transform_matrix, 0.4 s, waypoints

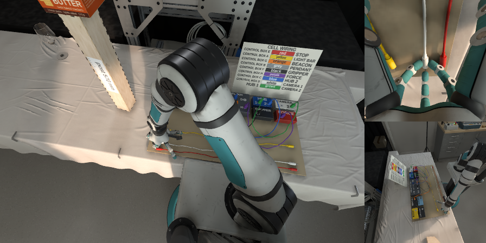R 304 368 29, 1 7 -100, -54 84 6, 98, tips 0 -118 127, 112 -37 129, 8 10 146, -23 31 147, -12 -5 145. Base. Camera 4 200 869, 46 8 -88, 17 -99 0
matrix: -0.839 -0.545 0.007 0.304 -0.543 0.837 0.071 0.368 -0.045 0.056 -0.997 0.029; gripper: 0.098; thumb: 0.000 -0.118 0.127; index: 0.112 -0.037 0.129; middle: 0.008 0.010 0.146; ring: -0.023 0.031 0.147; little: -0.012 -0.005 0.145
base: 0.000 0.000 0.000

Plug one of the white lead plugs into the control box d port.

matrix: -0.838 -0.545 0.008 0.304 -0.544 0.837 0.069 0.367 -0.044 0.054 -0.998 0.042; gripper: 0.095; middle: 0.005 0.007 0.144; ring: -0.023 0.032 0.147; little: -0.006 -0.002 0.142
